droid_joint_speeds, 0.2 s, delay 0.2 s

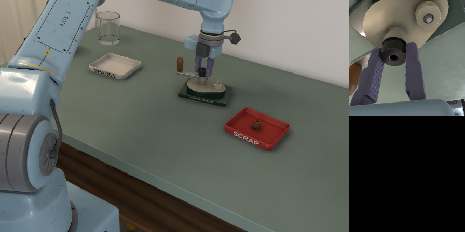R joints -26 62 -64 80 31 86 125, 659 -53 78, 0 0 -100, -21 -98 0, 28. Torso joints 491. Base. Camera -187 -410 527, 73 39 -55, 50 -86 6

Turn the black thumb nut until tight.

[-0.15, 0.27, -0.47, 0.09, 0.23, 0.43, 1.61, 0.65, 0.000, 0.000, 0.000, 0.00]
